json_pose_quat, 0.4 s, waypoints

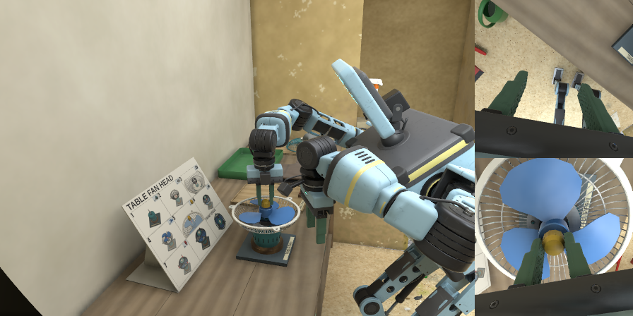R 545 -15 182, 0 0 -100, -99 11 0, 27. L 465 251 222, -1 0 -100, 0 -100 0, 66. Base. Camera 710 975 692, -8 -94 -33, -99 10 -6
{"right": {"position": [0.545, -0.015, 0.182], "rotation": [0.001, 0.666, -0.746, 0.001], "gripper": 0.027}, "left": {"position": [0.465, 0.251, 0.222], "rotation": [0.001, -1.000, 0.000, 0.004], "gripper": 0.066}, "base": [0.000, 0.000, 0.000]}

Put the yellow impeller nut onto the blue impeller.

{"right": {"gripper": 0.042}}
